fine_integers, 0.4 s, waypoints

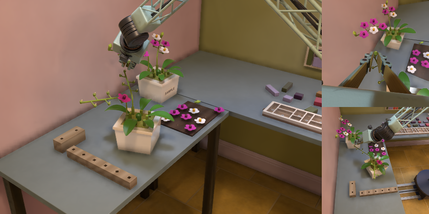R 1086 -81 282, 55 -50 -67, -84 -35 -42, 16. Camera 65 1077 921, 51 -71 -49, -81 -59 1
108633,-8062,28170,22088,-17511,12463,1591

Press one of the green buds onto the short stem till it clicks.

109379,-8152,26852,22268,-17518,12356,0
